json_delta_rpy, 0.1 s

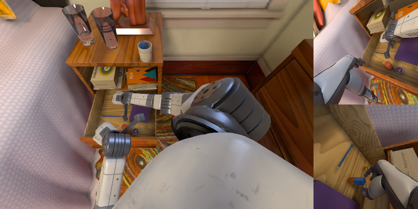R 533 -253 78, 22 -40 -89, 87 49 -1, 19, tips 15 23 124, 15 70 126, 7 44 74, -10 40 66, -21 39 59. L 318 -64 260, 0 0 -100, -100 0 0, 96, tips 15 12 123, 21 -106 124, 4 -106 125, -13 -107 122, -28 -104 102. Head -50 60. Camera 83 -52 799, 32 -39 -86, -77 -64 0

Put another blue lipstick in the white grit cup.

{"right": {"position": {"x": 0.3, "y": 0.0, "z": -0.4}, "grip": 0.18, "thumb": {"thumb_x": -0.1, "thumb_y": 2.5, "thumb_z": 0.0}, "index": {"index_x": -0.5, "index_y": -2.5, "index_z": 0.0}}}
